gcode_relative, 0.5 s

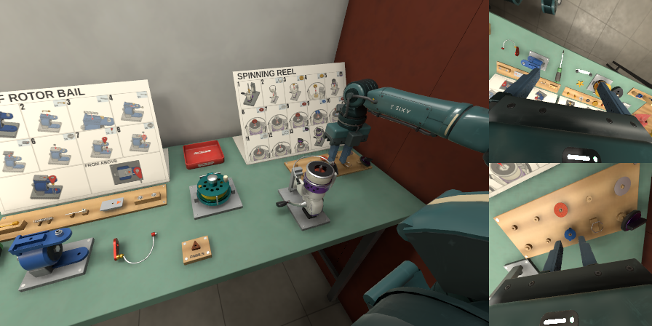R 418 -543 52, 0 0 -100, -30 -95 0, 31. L 379 365 354, 0 0 -100, 0 100 0, 110. Base. Head -29 38. Camera 105 -42 445, 69 -38 -62, -48 -88 0

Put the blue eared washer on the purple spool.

T1 G91 G1 X5.3 Y-1.8 Z-23.8
